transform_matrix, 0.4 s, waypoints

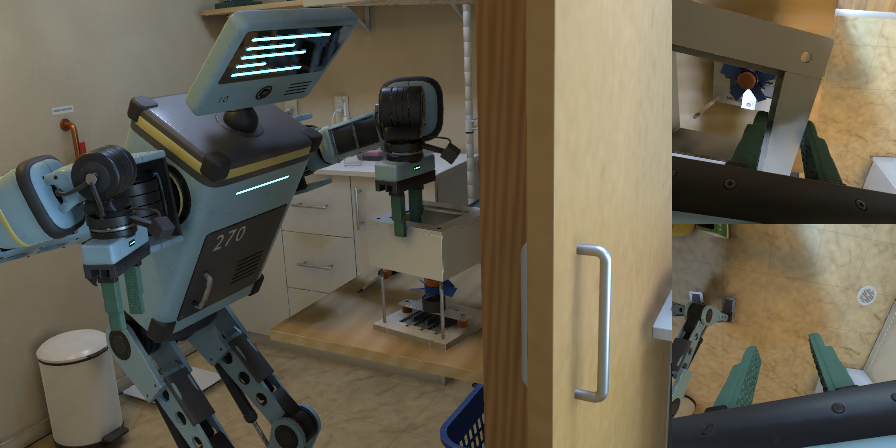R 290 -473 172, 0 0 -100, 39 -92 0, 50. L 521 -35 206, -1 0 -100, -17 -99 0, 34. Base. Camera 1098 -1105 542, -54 80 -26, 83 55 -7
right matrix: 0.921 0.390 0.000 0.290 0.390 -0.921 0.001 -0.473 0.001 0.000 -1.000 0.172; gripper: 0.050
left matrix: 0.986 -0.167 -0.007 0.521 -0.167 -0.986 0.004 -0.035 -0.007 -0.003 -1.000 0.206; gripper: 0.034
base: 0.000 0.000 0.000

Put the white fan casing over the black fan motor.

right matrix: 0.921 0.390 0.000 0.290 0.390 -0.921 0.001 -0.473 0.001 -0.001 -1.000 0.172
left matrix: 0.986 -0.166 -0.002 0.523 -0.166 -0.986 0.004 -0.040 -0.003 -0.004 -1.000 0.145; gripper: 0.000
